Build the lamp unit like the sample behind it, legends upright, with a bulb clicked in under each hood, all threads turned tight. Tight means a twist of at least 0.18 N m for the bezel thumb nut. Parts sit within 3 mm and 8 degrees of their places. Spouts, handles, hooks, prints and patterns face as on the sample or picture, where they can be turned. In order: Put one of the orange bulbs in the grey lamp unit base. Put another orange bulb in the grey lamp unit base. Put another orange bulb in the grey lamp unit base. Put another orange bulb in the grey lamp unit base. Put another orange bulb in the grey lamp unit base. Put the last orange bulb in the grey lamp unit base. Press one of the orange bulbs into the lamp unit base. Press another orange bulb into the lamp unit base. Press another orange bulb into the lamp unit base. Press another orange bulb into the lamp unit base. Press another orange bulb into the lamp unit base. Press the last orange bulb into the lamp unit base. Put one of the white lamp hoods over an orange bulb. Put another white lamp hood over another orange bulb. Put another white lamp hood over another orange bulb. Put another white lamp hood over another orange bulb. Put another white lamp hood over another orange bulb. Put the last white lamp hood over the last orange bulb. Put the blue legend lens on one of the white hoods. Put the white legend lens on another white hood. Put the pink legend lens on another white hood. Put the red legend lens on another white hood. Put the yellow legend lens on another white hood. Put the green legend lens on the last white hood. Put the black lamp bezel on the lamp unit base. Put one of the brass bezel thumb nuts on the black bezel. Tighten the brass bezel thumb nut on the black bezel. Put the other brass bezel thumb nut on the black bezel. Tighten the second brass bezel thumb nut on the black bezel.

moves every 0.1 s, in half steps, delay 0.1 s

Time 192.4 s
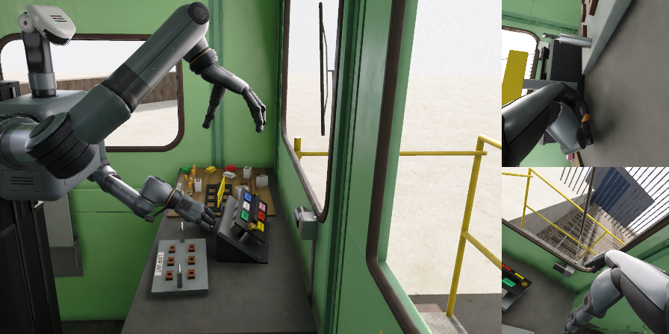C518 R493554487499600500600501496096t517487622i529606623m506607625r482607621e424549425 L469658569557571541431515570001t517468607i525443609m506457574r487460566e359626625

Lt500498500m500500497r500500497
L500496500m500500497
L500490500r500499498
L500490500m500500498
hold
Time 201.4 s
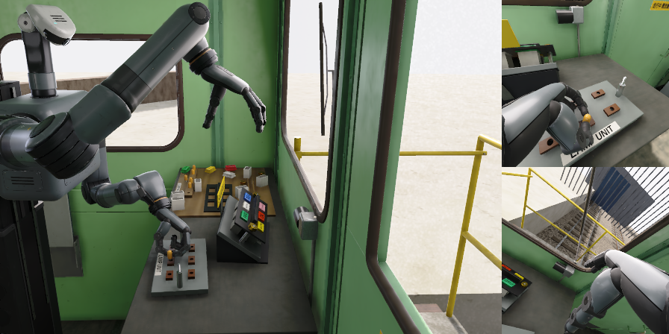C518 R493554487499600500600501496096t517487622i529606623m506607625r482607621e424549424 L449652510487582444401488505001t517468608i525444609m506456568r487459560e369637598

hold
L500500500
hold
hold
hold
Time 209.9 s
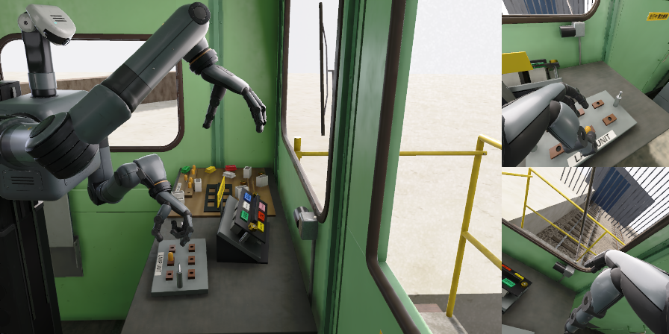C518 R493554487499600500600501496096t517487622i529606623m506607625r482607621e424549424 L450639511487582444401488505056t516496623i528406625m506440613r487460567e374638597

Lm500457512
Lt500507498m500478500
hold
hold
Lm500498500
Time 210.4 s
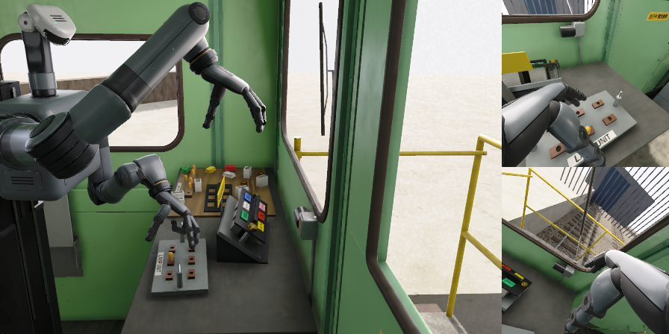C518 R493554487499600500600501496096t517487622i529606623m506607625r482607621e424549424 L450639511487582444401488505096t516513622i529394623m506394625r487460567e374638597

L500498500t500491502i499506501m500502500
L503484504t500485502i499512501m500508500
L506464509t500482502i499515501m500512500
L511442518500498500500t500487500i499512500m500512500
L517426528502496500500t500489500i499512500m500512500e557496501
L524412537504496499500t500487500i499512500m500512500e581492509
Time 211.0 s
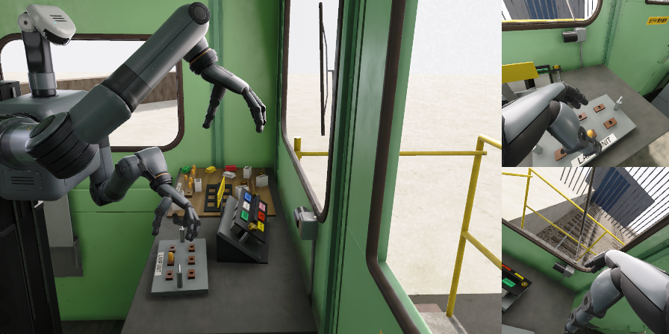C518 R493554487499600500600501496096t517487622i529606623m506607625r482607621e424549424 L452630514488582444401488504069t517494624i527411625m506406625r487460567e381637596

L527408544506494499500t500484500i499512500m500512500e584488495
L531410552508492499500t500486500i499512500m500512500e584484491
L534416557508490499500t500490500i499512500m500512500e582478493
L539432569510490498500t500493500i500505500m500512500e564478496
L544448582510490498500t500498500i499506500m500511500e546482499
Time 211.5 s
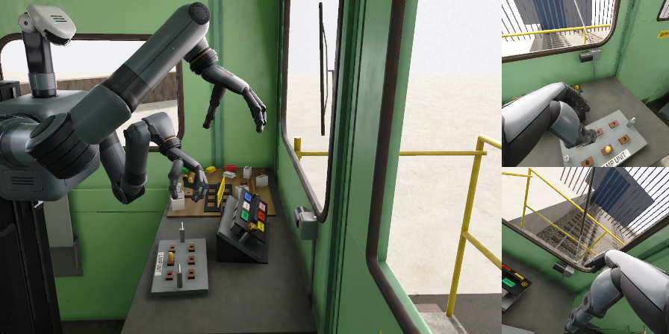C518 R493554487499600500600501496096t517487622i529606623m506607625r482607621e424549424 L460607527493585448401489496032t517476624i526429625m506425625r487460567e402633595

L545468590510490498500t500498500m500505500
L544482596510490498500i500502500m500500499
L542490599510490500500t501494499i500503499m500501499r500500498
L539494601510490500500t500499500i500501500m500501500r500501500
L535500602510488498500t500497499i500503499m500503500r500500499
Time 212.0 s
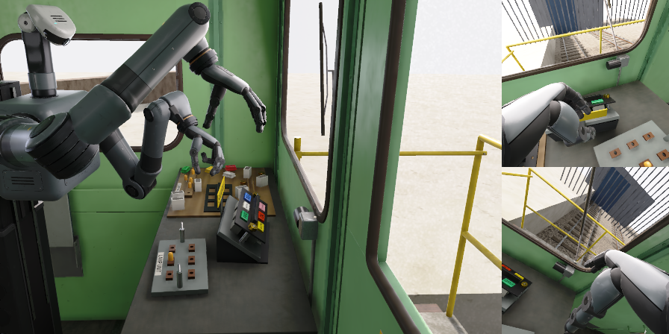C518 R493554487499600500600501496096t517487622i529606623m506607625r482607621e424549424 L472601553498590456401490486022t517471623i525434624m506432624r487460566e407630600

L530506600508488499500t500502500i500499500r500500501
L526514601508490501500m500501500
L522520602510490500500
L519526602510488500500
L515528603510488498500
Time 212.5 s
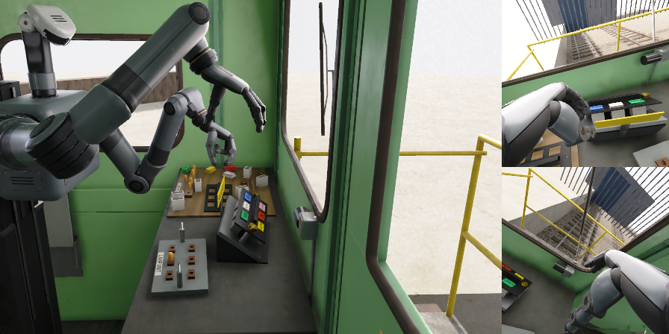C518 R493554487499600500600501496096t517487622i529606623m506607625r482607621e424549424 L479603577501593462403492477022t517472623i525433624m506434624r487460567e404629607

L508528602510490500500
L504526603510490500500
L500528603508488501500
L496528604510488500500
L490528601510490500500
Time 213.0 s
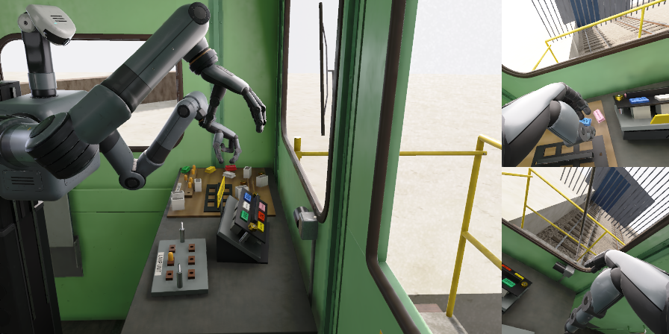C518 R493554487499600500600501496096t517487622i529606623m506607625r482607621e424549424 L481610606504595470406494467022t517473623i525433624m506434624r487460567e395629615

L486528602511490502500
L480528601509490503500
L478526601508488501500
L472528600510488500500
L467528598511490502500
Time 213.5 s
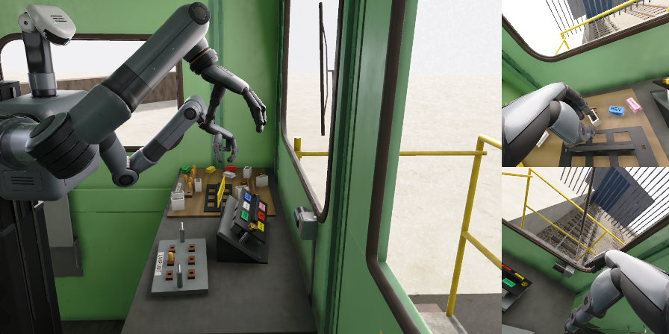C518 R493554487499600500600501496096t517487622i529606623m506607625r482607621e424549424 L477619636506598479410496456022t517473623i525433624m506434624r487460567e383628622

L463528597509490503500
L461526595509488503500
L456528592509488505500
L454528592511490504500
L450528591511490502500
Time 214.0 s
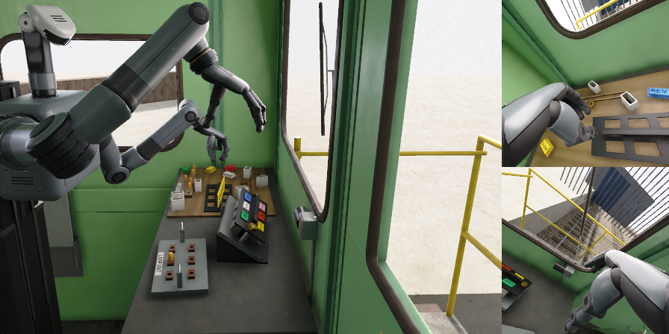C518 R493554487499600500600501496096t517487622i529606623m506607625r482607621e424549424 L468625660505599487415497448022t517473623i525433624m506434624r487460567e376627625

L445528588509490503500
L443528586509490503500
L441528585509488505500
L438528583509490505500
L438526581509490503500
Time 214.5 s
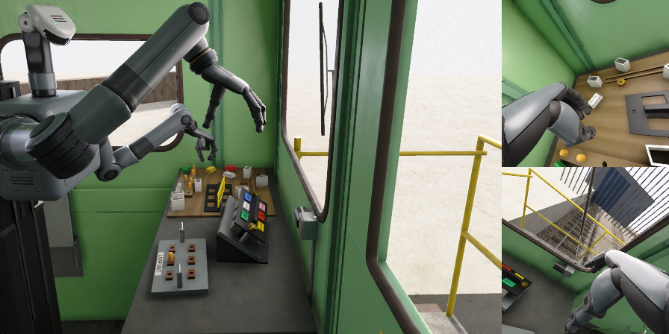C518 R493554487499600500600501496096t517487622i529606623m506607625r482607621e424549424 L453633684502600495420499440022t517473623i525433624m506434624r487460567e367626627

L439526575507492503500
L444524566
L456518552502498502500
L468512538
L483506519502498500500
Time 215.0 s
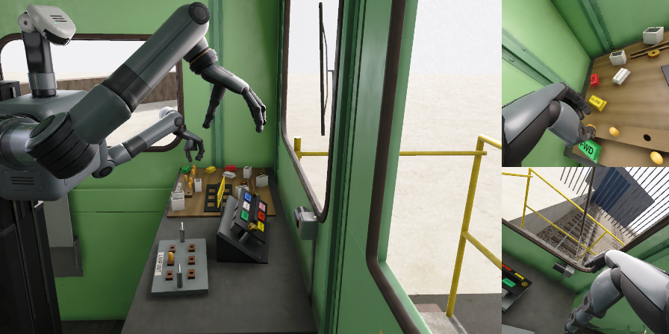C518 R493553487499600500600501496096t517487622i529606623m506607625r482607621e424549425 L437640704500600499423500436022t517473623i525433624m506434624r487460567e360623629

L493502505
hold
hold
L506506499
L512514498
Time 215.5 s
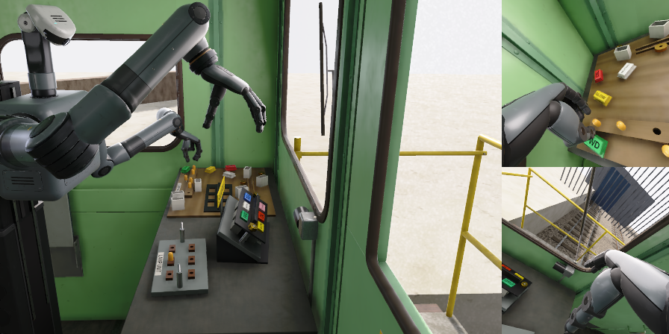C518 R493554487499600500600501496096t517487622i529606623m506607625r482607621e424549425 L436640705500600500424500435022t517473623i525433624m506434624r487460567e360623629

L510520498
L506524499
L502524498
L500522498502500498500
L500518500
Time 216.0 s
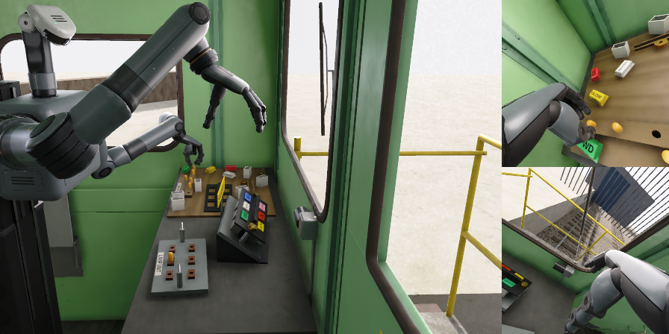C518 R493554487499600500600501496096t517487622i529606623m506607625r482607621e424549425 L438645705500600500424500435022t517473623i525433624m506434624r487460567e361624628

L500514500
hold
hold
hold
Lt500496500i500504500m500504500
hold
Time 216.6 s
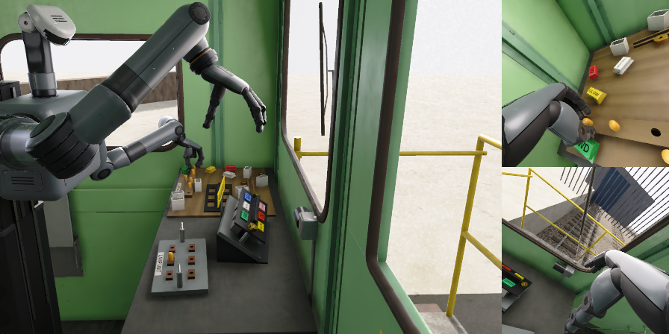C518 R493554487499600500600501496096t517487622i529606623m506607625r482607621e424549425 L438648705501600501424501435022t517473623i525433624m506434624r487460567e360625626

Lt500496500m500504500
Lt500496500i500504500m500504500
Li500504500m500504500
Lt500497500i500504500m500504500
Lt500496500i500504500m500504500
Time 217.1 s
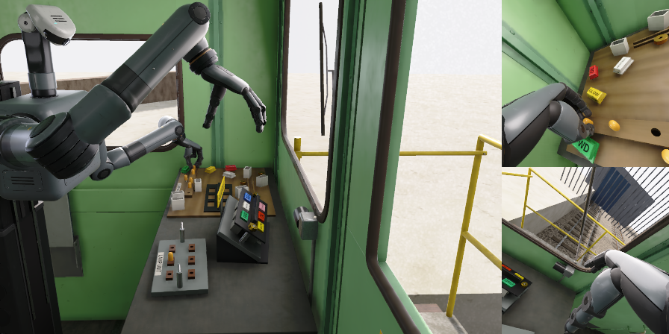C518 R493554487499600500600501496096t517487622i529606623m506607625r482607621e424549425 L438648705501600501424501435011t517467623i525439624m506440624r487460567e360625626

Li500504500m500504500
Lt500501500i500504500m500499500
Li500505500m500499500
Lt500497499i500500499m500502499
Lt500492498i500501499m500505499r500500499
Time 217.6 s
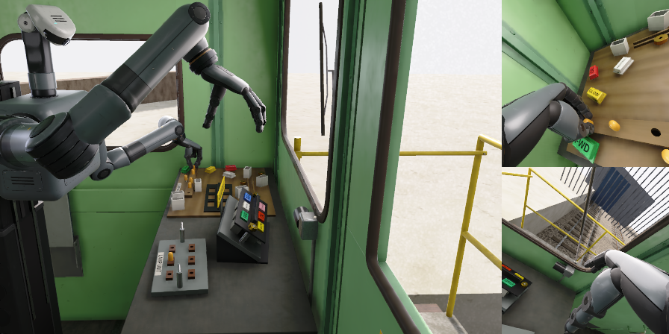C518 R493554487499600500600501496096t517487622i529606623m506607625r482607621e424549425 L438648705501600501424501435007t517467624i524444625m506441625r487460567e360625626

Lt501490498r500500497
Li500502500
L500498500i500503499m500505498r500500497
L500494500i500504499r500500497
L500488500m500506497r500500497
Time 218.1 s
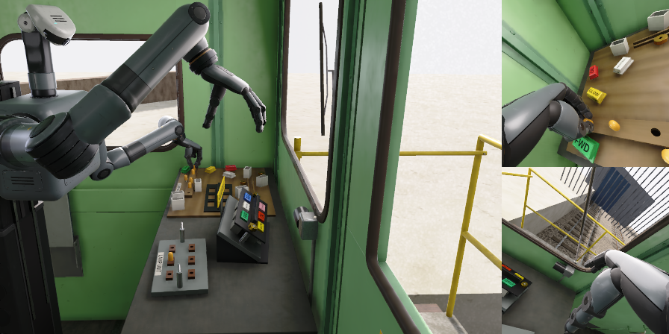C518 R493554487499600500600501496096t517487622i529606623m506607625r482607621e424549425 L438648705501600501424501435004t517464624i524444624m506442625r487460563e360625626

L500484500t500492497r500500497
L501478496
L504466489t500491497r500500497
L513458469500502500500
L527458443500504500500r500499498
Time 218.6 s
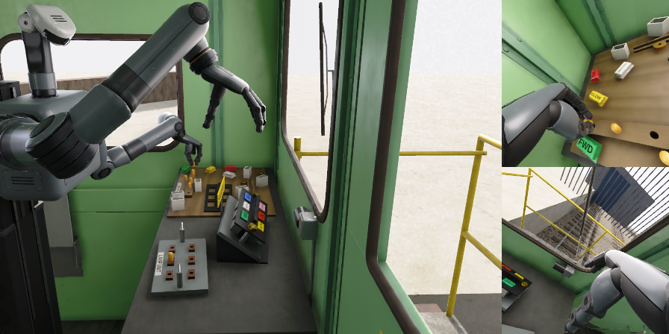C518 R493554487499600500600501496096t517487622i529606623m506607625r482607621e424549425 L438642703501600501424502435004t517464623i524445624m506443625r487460559e360624627

L541460414500508502500
L548460393500516500500t501490497m500506497r500499499
L550462381498522500500t501489497i500504499r500499499
L549464375498528500500r500499499
L546464373498532500500i500504498m500507497r500499499
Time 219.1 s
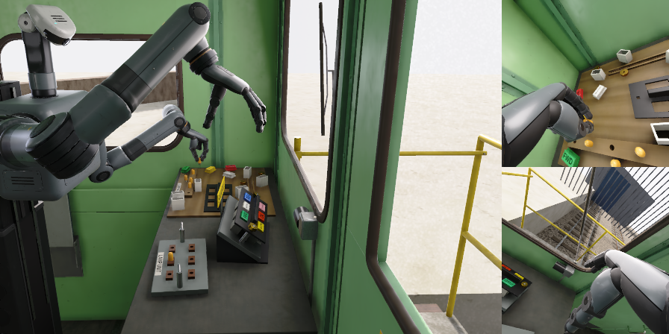C518 R493554487499600500600501496096t517487622i529606623m506607625r482607621e424549425 L450631677501600501416501446004t517464623i524445624m506442625r487458557e362627624

L544464373498532500500
L542462372498532500500
L540462370498532500500
L538464368498532500500
L534464369498532500500
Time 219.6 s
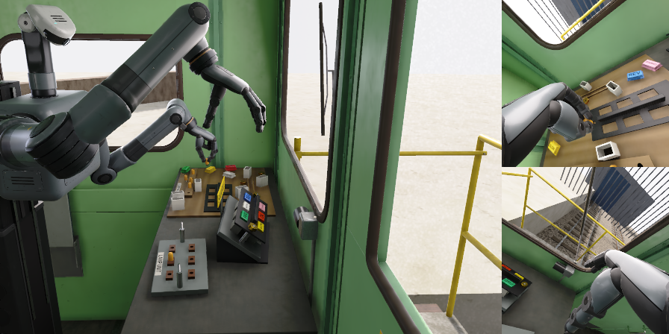C518 R493554487499600500600501496096t517487622i529606623m506607625r482607621e424549425 L461622643501600501404501472003t517464623i524445624m506442625r486458556e368628624

L529462368500532500500
L527462368500532500500
L524466375498530500500e588520453
L522468383498528500500e607540396
L520468385498526500500e598528393
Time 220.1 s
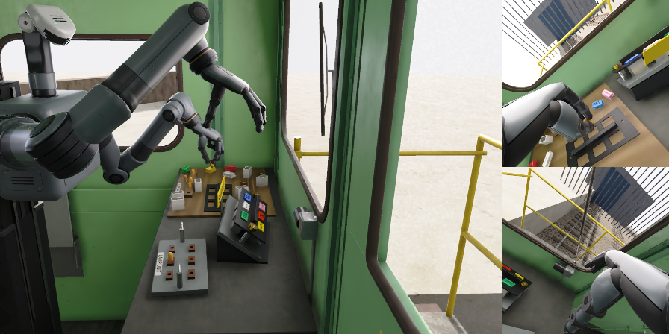C518 R493553487500600500600500496096t517487622i529606623m506607625r482607621e424549425 L467612609501600500400501500003t517464623i524445624m506442625r486458556e387632614

L517466378500528500500e580504432
L514464370500530500500e568484485
L509464369498530500500e565470516
L505470369498530502500e567466515
L503480366498532502500e565472489
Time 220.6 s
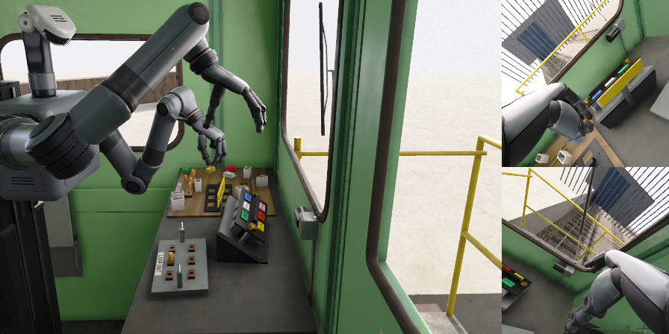C518 R493554487499600500600501496096t517487622i529606623m506607625r482607621e424549424 L471604578501600500403501523003t517464623i524445624m506442625r486458556e403629608

L502488360498532500500
L499496358498532500500
L495504359498530500500
L492524365498530500500
L489544370498532500500
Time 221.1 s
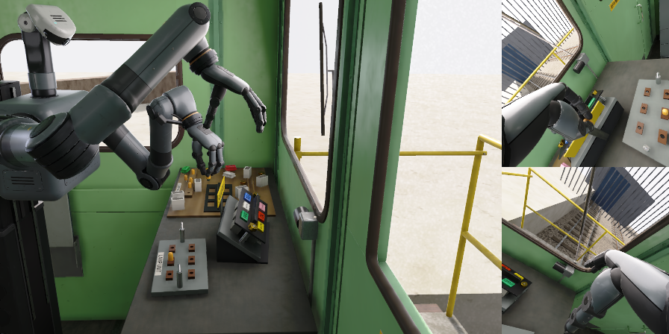C518 R493554487499600500600501496096t517487622i529606623m506607625r482607621e424549424 L471602538500600501415500552003t517464623i524445624m506442625r486458556e420623597

L489568380498532500500
L488586390498530500500
L488598401496528501500
L487602409496526501500
L487596421498520500500i500503499m500508496e493506497
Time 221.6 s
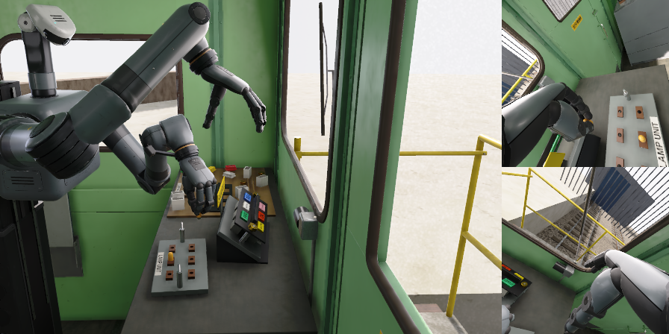C518 R493554487499600500600501496096t517487622i529606623m506607625r482607621e424549425 L468619510500600501431499572003t517464623i524445624m506442625r486458556e419624592

L489584433498512500500e505498503
L493570455e499500504
L496556474
L498538490
L500520498498500500500
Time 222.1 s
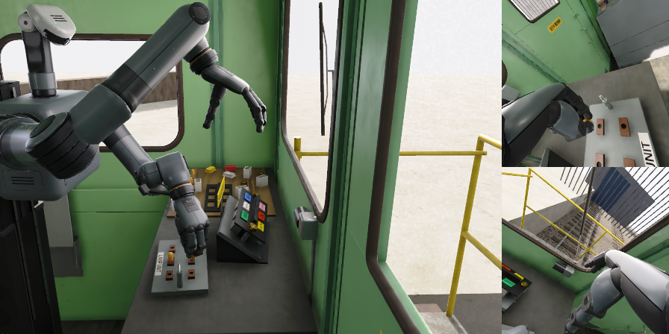C518 R493554487499600500600501496096t517487622i529606623m506607625r482607621e424549424 L465639495500600501438499579003t517464623i524445624m506442625r486458556e418625590

L500512502
L500510502
hold
hold
hold
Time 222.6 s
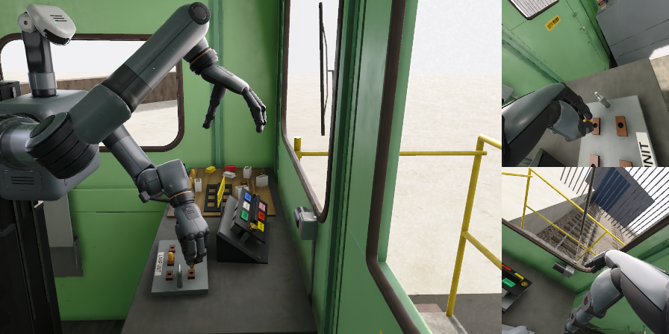C518 R493554487499600500600501496096t517487622i529606623m506607625r482607621e424549424 L465643495500600500438500579003t517464623i524445624m506442625r486458556e417626591

L500500500500500498500
L500504498501500496500
L497506496503500495500
L497506496505500495500
L497506496503500495500
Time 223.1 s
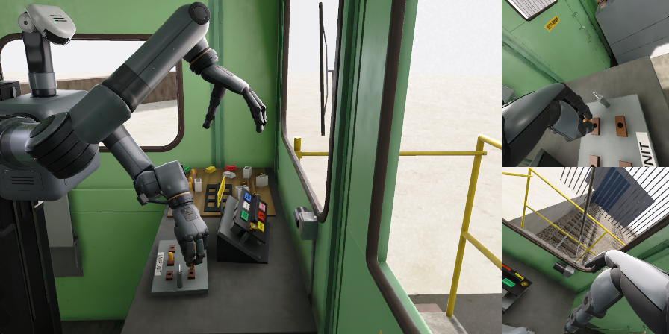C518 R493554487499600500600501496096t517487622i529606623m506607625r482607621e424549424 L465644494503600503438500579003t517464623i524445624m506442625r486458556e417626591

L498508498
L500508500
L500510502
L500510502
L500510500
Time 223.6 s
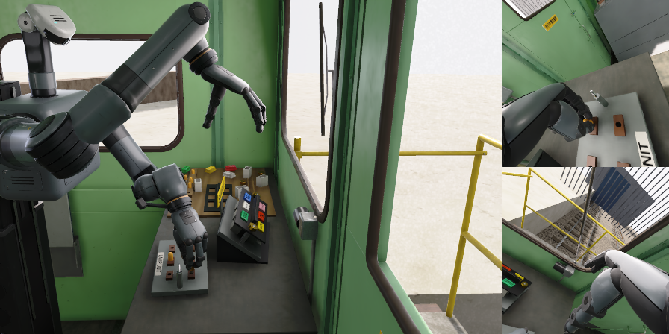C518 R493554487499600500600501496096t517487622i529606623m506607625r482607621e424549424 L465646494504600503438500579003t517464623i524445624m506442625r486458556e416626591

L500510500
L500500500i500502500m500508496
hold
hold
hold
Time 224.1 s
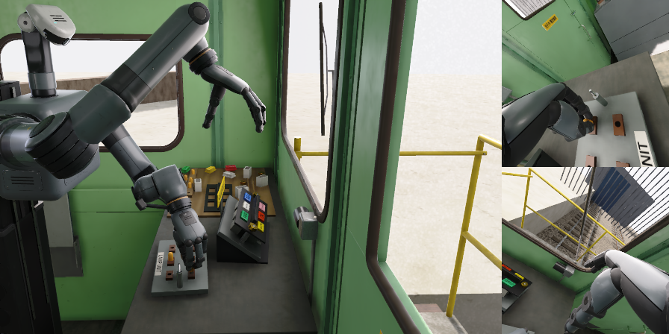C518 R493554487499600500600501496096t517487622i529606623m506607625r482607621e424549424 L465647494504600503438500579003t517464623i524445624m506443624r486458556e416626591

hold
hold
hold
hold
hold
L500502500
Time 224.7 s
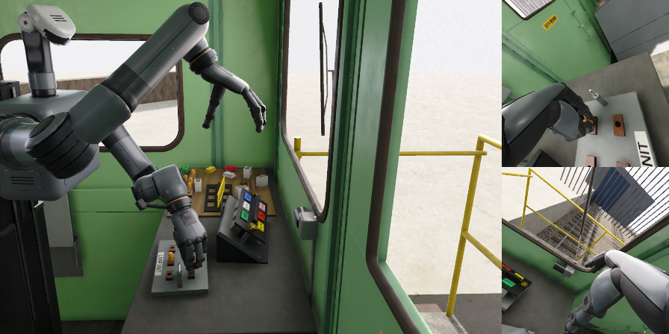C518 R493554487499600500600501496096t517487622i529606623m506607625r482607621e424549424 L465646494504600503438500579003t517464623i524445624m506443624r486458556e416626591

L502502502
hold
hold
L500502502
L498502502
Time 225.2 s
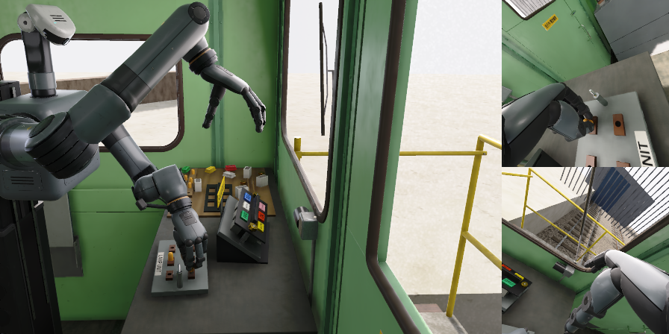C518 R493554487499600500600501496096t517487622i529606623m506607625r482607621e424549424 L465646494504600503438500579003t517464623i524445624m506443624r486458556e416626591

L498502500
L498502498
L499502496
hold
L502500498
